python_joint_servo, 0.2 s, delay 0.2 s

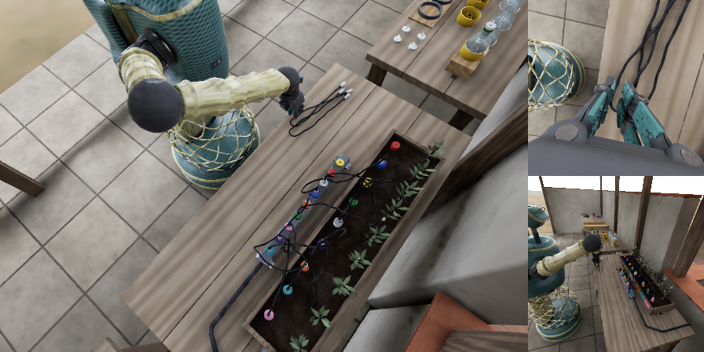R joints 128 25 52 127 108 42 5, 549 38 54, 4 24 -97, 99 -17 0, 15. Torso joints 511. Camera 931 -605 1100, -28 30 -91, 81 59 -5
arm.servo_j([2.232, 0.438, 0.906, 2.216, 1.887, 0.732, 0.081])
arm.gripper.move(0.015)
torso.move(0.511)

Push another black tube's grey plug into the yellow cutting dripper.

arm.servo_j([2.214, 0.425, 0.880, 2.223, 1.842, 0.702, 0.112])
